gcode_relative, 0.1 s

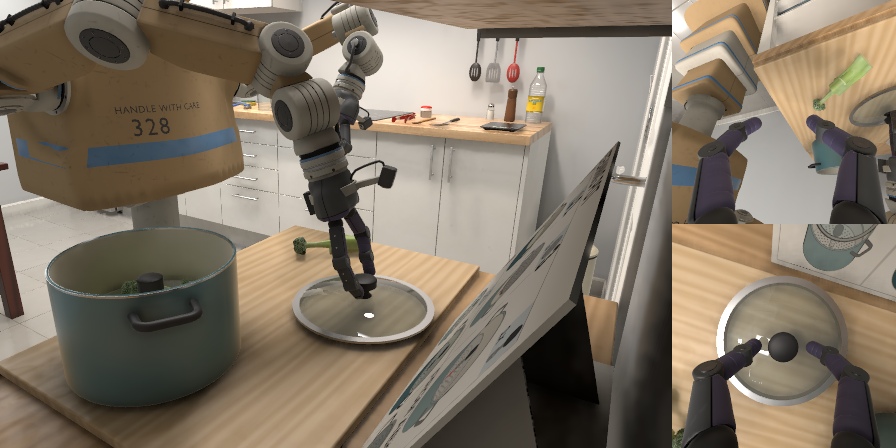R 588 -117 62, 33 9 -94, 26 -96 0, 52, tips 0 -35 146, 0 34 147. L 353 119 149, -14 -47 -87, 96 -29 0, 52, tips 0 35 146, 0 -34 147. Base. Camera 870 -644 341, -50 80 -32, 85 53 2

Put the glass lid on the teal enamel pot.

T1 G91 G1 X0.0 Y0.0 Z0.0 A0.0 B0.0 C0.0 S52.6
T2 G91 G1 X0.0 Y0.0 Z0.0 A0.0 B0.0 C0.0 S52.6
